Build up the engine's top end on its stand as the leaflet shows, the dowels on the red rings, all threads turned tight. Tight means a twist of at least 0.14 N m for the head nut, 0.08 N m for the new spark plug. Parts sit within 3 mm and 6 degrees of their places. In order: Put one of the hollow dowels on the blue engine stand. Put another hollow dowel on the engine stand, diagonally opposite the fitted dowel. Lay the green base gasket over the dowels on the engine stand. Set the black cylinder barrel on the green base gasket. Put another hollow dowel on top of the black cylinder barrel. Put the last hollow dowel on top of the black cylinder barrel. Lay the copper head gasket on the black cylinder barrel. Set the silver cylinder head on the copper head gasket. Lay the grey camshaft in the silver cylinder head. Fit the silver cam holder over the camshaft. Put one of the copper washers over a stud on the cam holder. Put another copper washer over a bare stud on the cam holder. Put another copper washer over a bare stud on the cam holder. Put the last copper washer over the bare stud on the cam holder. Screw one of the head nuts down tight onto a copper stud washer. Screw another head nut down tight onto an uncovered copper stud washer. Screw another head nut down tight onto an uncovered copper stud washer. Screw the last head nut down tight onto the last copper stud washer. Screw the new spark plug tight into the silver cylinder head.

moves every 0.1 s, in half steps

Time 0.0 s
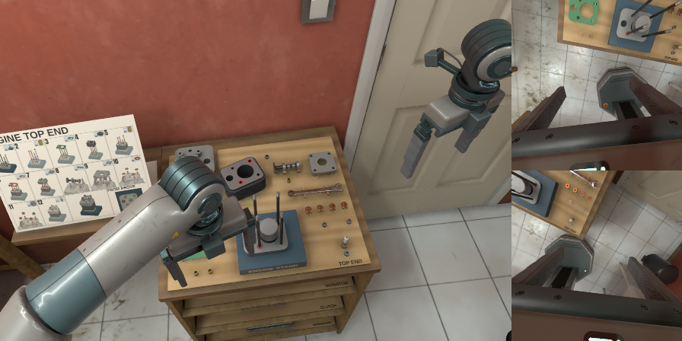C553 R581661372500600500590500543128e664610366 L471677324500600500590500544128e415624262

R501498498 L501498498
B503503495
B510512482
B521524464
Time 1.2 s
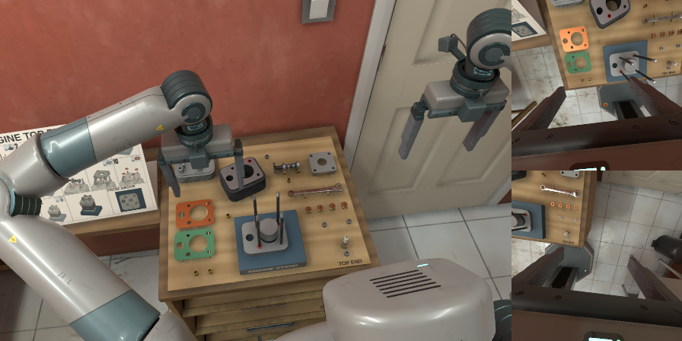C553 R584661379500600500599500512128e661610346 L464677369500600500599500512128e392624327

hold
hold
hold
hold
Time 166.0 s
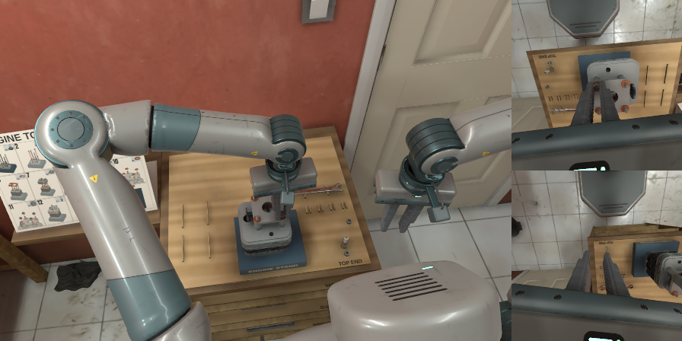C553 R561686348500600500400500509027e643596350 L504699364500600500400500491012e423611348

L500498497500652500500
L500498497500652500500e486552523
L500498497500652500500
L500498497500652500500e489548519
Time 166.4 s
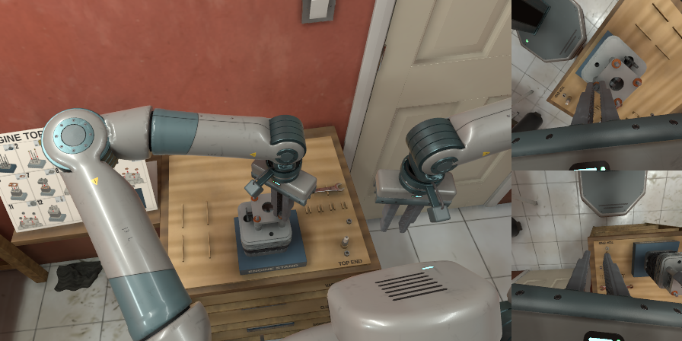C553 R561686348500600500400500509027e643596350 L504699364500600500418500558012e422618351

L498498496500652500500
L498498496500652500500e492546516
L498498496500652500500
L498498499500652500500
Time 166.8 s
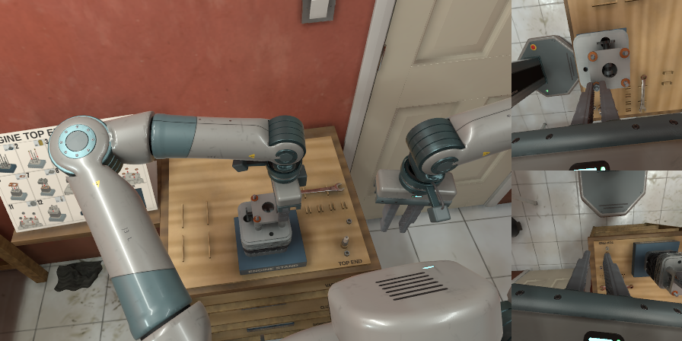C553 R562686348500600500400500509027e643595350 L504699364500600500495500600012e420625354

L498498499500652500500e496544515
L498498499500652500500
L498498499500652500500
L498498499500652500500e500542513
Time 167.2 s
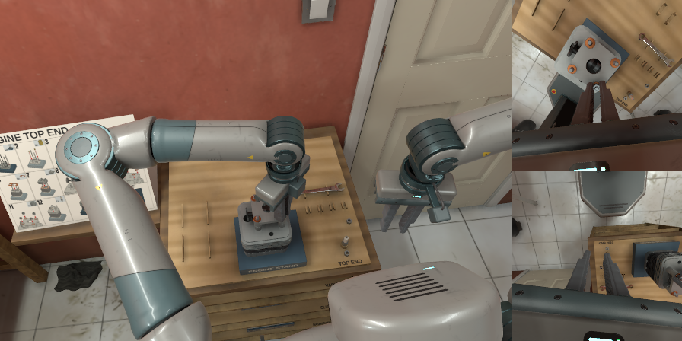C553 R561686348500600500400500509027e643595350 L504699364500600500561500579012e420632356

L498498499500652500500
L498498499500652500500
L498498499500652500500e504538511
L498498499500652500500
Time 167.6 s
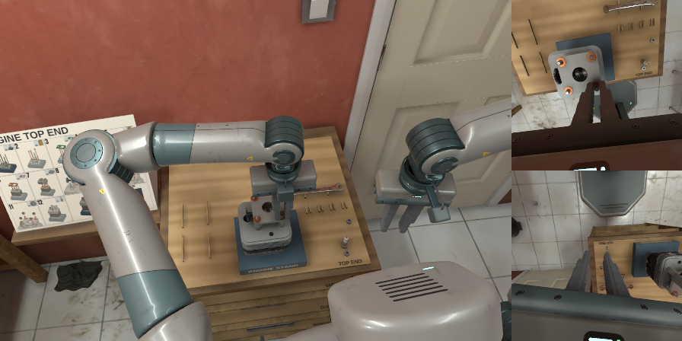C553 R561686348500600500400500509027e643596350 L504699364500600500599500511012e420638358

L498498499500652500500
L498498499500652500500
L498498499500646500500e507538511
L498498499500608500500
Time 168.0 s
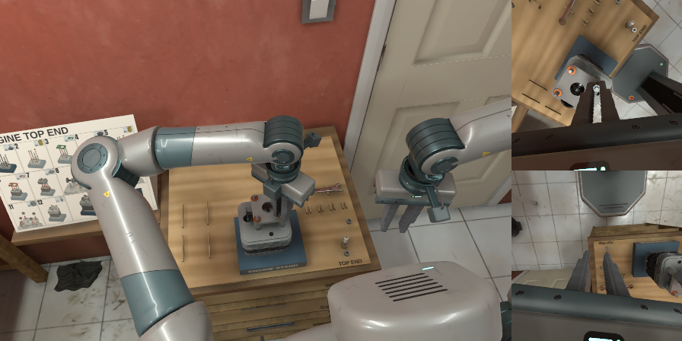C553 R561686348500600500400500509027e643596350 L504699364500600500571500430012e420645360

L500498497500564500500
hold
hold
hold
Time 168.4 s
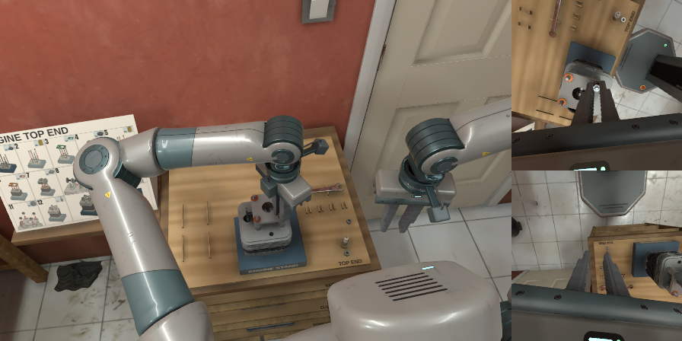C553 R561686348500600500400500509027e643596350 L504699364500600500557500418012e421646360

hold
L500498497500500500510
L500498497500500500508
L498498499500492500500
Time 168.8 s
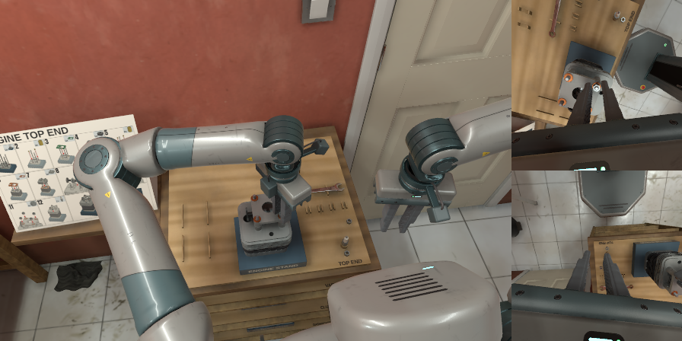C553 R561686348500600500400500509027e643596350 L504699364500600500557500418020e421646360

L498498499500456500500
L498498499500412500500e495480493
L500498497500376500500
L501498498500358500500e498464490
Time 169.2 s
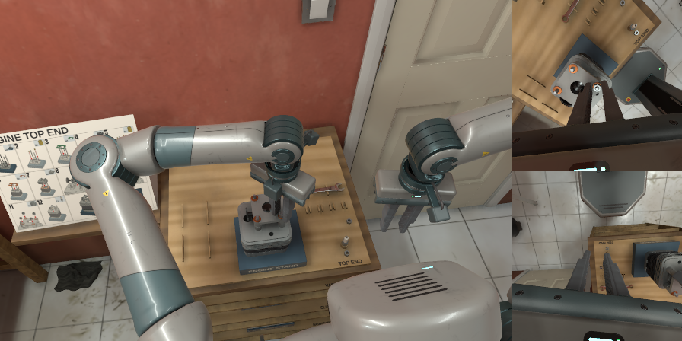C553 R561686348500600500400500509027e643596350 L504699364500600500581500442020e420644360

L500498497500352500500
L501498498500350500500
L500498497500348500500e497460487
L500498497500348500500
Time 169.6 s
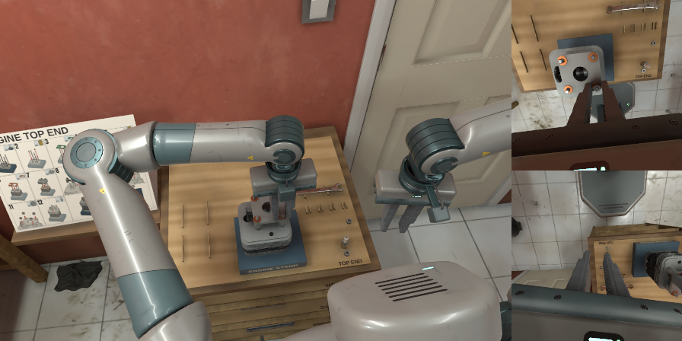C553 R561686348500600500400500509027e643596350 L504699364500600500599500516020e420638358

L500498497500348500500
L500498497500348500500e497462487
L500498497500348500500
L498498499500348500500
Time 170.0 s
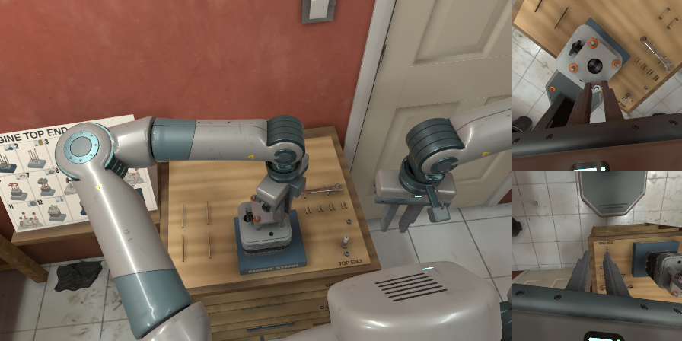C553 R561686348500600500400500509027e643596350 L504699364500600500548500588020e420632356

L500498497500348500500e502458486
L500498497500348500500
L500498497501348498500
L500498497501348498500e504456483
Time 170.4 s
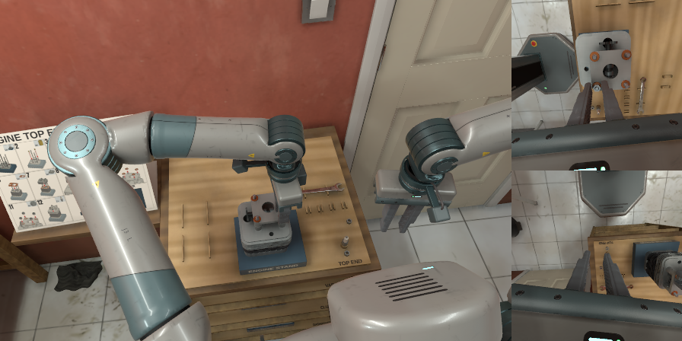C553 R561686348500600500400500509027e643596350 L504699364500600500470500595020e420625354

L498500499500348500500
L498498499500346500500
L501498498500346500500e513454482
L501498498502348501500
